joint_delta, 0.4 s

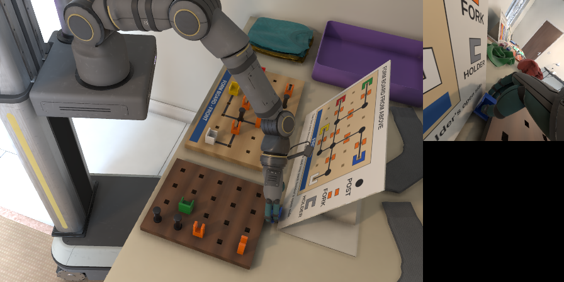R joints 21 66 -1 76 113 -46 -37, 505 -303 788, 16 -18 -97, -32 -94 12, 25, tips 13 21 105, 18 58 105, 3 58 105. Torso joints 578. Base. Camera 304 -762 1573, 4 65 -76, 100 0 6

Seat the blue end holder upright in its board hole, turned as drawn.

R500501500500500500500495t500505500i500496500m500496500 B500500500
